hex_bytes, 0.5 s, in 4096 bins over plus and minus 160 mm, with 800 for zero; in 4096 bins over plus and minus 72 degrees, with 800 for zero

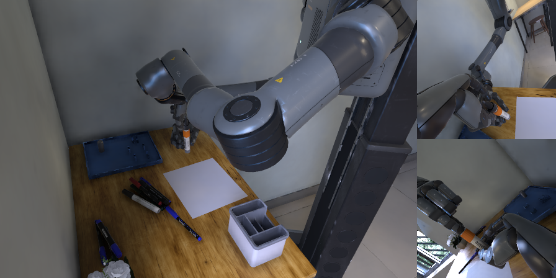R -47 534 770, 16 10 -98, -99 5 -16, 12, tips 17 31 123, 25 59 126, 6 60 124, -14 43 56. L -53 452 757, 5 99 9, -35 10 -93, 14, tips 17 -25 123, 25 -68 125, 6 -44 75, -13 -40 66. Base. Camera 625, 3 56 83, 100 -5 0

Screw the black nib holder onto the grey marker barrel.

800800800800800800FFF80080080080080080080080080080080080081182F80B8067FA230DA2800800800800800800800800800800800800800800800
